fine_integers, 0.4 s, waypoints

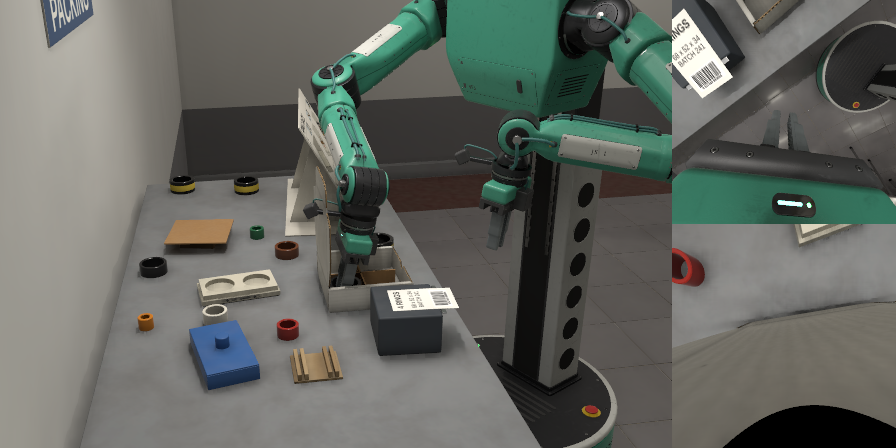R 646 101 831, 18 -10 -98, -45 -89 0, 28. L 442 300 940, 8 -9 -99, -95 -30 -5, 12. Base. Camera 1413 1152 1494, -54 -75 -38, -81 59 -2
64600,10147,83064,29901,-7135,3071,2843,44169,29991,94012,25069,-18413,1923,1201,0,0,0

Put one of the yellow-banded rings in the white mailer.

64639,10088,83026,29901,-7135,3078,1843,44168,29992,94008,25072,-18415,1922,1201,-3,1,0
